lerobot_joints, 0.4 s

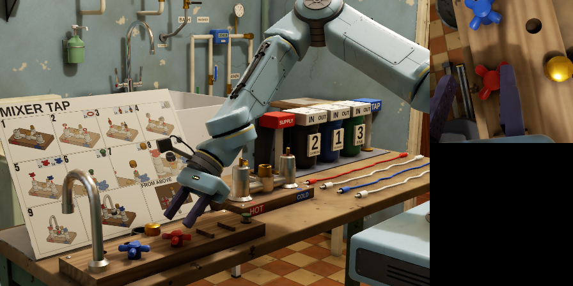R joints 8 61 56 119 -143 10 -110, 455 364 57, 8 70 -71, 99 -10 0, 46. Torso joints 536. Base. Camera -324 1041 399, 69 -69 -20, -71 -71 0
{"j1.pos": 8.5, "j2.pos": 60.7, "j3.pos": 55.6, "j4.pos": 118.6, "j5.pos": -142.9, "j6.pos": 10.2, "j7.pos": -109.6, "grip.pos": 64, "t1.pos": 535.7, "forward.pos": 0.0, "left.pos": 0.0, "turn_left.pos": 0.0}

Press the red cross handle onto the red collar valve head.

{"j1.pos": 8.8, "j2.pos": 64.7, "j3.pos": 55.8, "j4.pos": 118.6, "j5.pos": -146.0, "j6.pos": 13.1, "j7.pos": -111.1, "grip.pos": 48, "t1.pos": 535.7, "forward.pos": 0.0, "left.pos": -0.1, "turn_left.pos": 0.0}
